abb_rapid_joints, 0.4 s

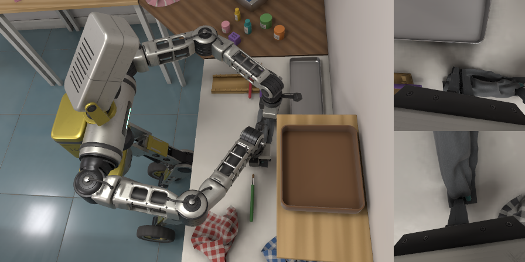R joints 83 12 -95 72 84 -80 -28, 504 -21 15, 4 1 -100, 100 -1 4, 0. L joints 84 25 -93 66 86 -82 31, 563 158 33, 4 0 -100, -18 -98 -1, 4. Torso joints 331. Base. Camera 549 -502 1222, -20 44 -88, 98 10 -17
T_ROB_R: MoveAbsJ [83.0,11.7,-95.3,72.4,83.9,-80.2,-27.8], vmax, fine, tool0;
T_ROB_R: g_MoveTo 0.0;
T_ROB_L: MoveAbsJ [84.2,24.9,-92.5,65.5,85.8,-81.8,30.7], vmax, fine, tool0;
T_ROB_L: g_MoveTo 4.4;
Set_torso [330.8];
Set_base [0.0,0.0,0.0];

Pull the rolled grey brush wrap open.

T_ROB_R: MoveAbsJ [82.8,11.6,-95.5,72.2,83.8,-80.2,-27.8], vmax, fine, tool0;
T_ROB_R: g_MoveTo 2.5;
T_ROB_L: MoveAbsJ [85.7,28.5,-91.8,73.8,84.6,-82.1,36.0], vmax, fine, tool0;
T_ROB_L: g_MoveTo 0.0;
